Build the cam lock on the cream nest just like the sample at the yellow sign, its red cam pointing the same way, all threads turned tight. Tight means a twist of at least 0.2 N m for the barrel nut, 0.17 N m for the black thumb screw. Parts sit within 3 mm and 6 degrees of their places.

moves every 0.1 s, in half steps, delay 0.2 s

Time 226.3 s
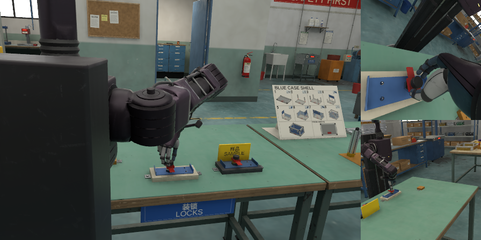C518 R498613479500600500452500412030t513518604i520560605m505560605r492533555l482533550e524534449

R498500497500512500500t500504500i500494500m500495500r499500500l501500500e518512491
R498500497500522500500i500495500m500496500
R498500497500538500500t500497500i500501500m500496500r500500501l500500501e538512477
R499502498500570500500t501506498i500499499m500499499r500501500e565528458
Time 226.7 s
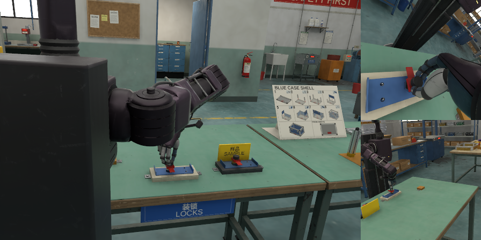C518 R498613479500600500447500415020t512523604i520556606m505556605r492533555l482533550e527535447

R499504498501600502500t502514496i499496498m500496498r500500498l500500498e592538432
R499502498501618502500t503520494i499491497m500495497e597530417
R499498498501624502500t503517495i499492498m500494498r500500497e588518413
R497498499500624500500l501500498
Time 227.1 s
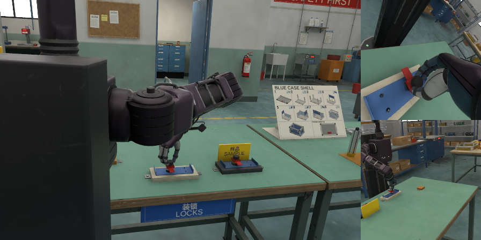C518 R498613479501600500413501451019t511524604i520555605m505555605r491534554l482533549e541541437

R497498499502620499500m500493498r500500498
R496498498503592501500t504515496r500500498l501501498
R496498498502562503500r500500498l500500498
R497498499501544502500
